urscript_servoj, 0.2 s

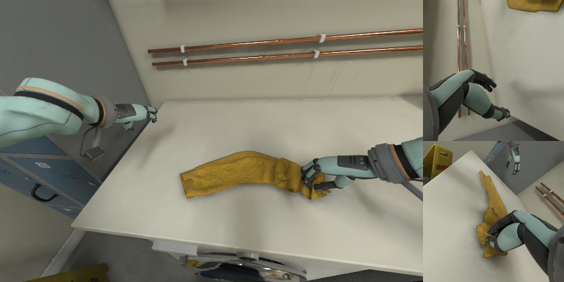R joints 65 74 -27 125 119 -76 14, 473 -143 11, 4 10 -99, 34 93 11, 0, tips 13 36 101, 18 47 104, 4 49 104. L joints 140 111 -107 134 81 -63 26, 530 326 105, 48 44 -76, -73 68 -7, 52, tips 13 -7 105, 18 -72 106, 3 -71 105. Torso joints 105. Base. Head 15 24. Camera 252 24 330, 70 23 -67, 24 -97 -8
servoj([1.1266, 1.2829, -0.4798, 2.1794, 2.0735, -1.3299, 0.2432]) # right
rq_move(255) # right
set_thumb([0.013, 0.036, 0.101]) # right
set_index([0.018, 0.047, 0.104]) # right
set_middle([0.004, 0.049, 0.104]) # right
servoj([2.4456, 1.9332, -1.8639, 2.3418, 1.4209, -1.0989, 0.4491]) # left
rq_move(90) # left
set_thumb([0.013, -0.007, 0.105]) # left
set_index([0.018, -0.072, 0.106]) # left
set_middle([0.003, -0.071, 0.105]) # left
set_torso([0.105])
set_base([0.000, 0.000, 0.0000])
set_head([0.2602, 0.4192])

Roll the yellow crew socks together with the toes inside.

servoj([1.1169, 1.2773, -0.4776, 2.1776, 2.0681, -1.3216, 0.2370]) # right
set_thumb([0.016, 0.056, 0.091]) # right
set_index([0.017, 0.030, 0.096]) # right
set_middle([0.004, 0.039, 0.100]) # right
servoj([2.4466, 1.9321, -1.8631, 2.3406, 1.4229, -1.1001, 0.4488]) # left
rq_move(89) # left
set_base([0.000, 0.000, -0.0005])
set_head([0.2603, 0.4206])
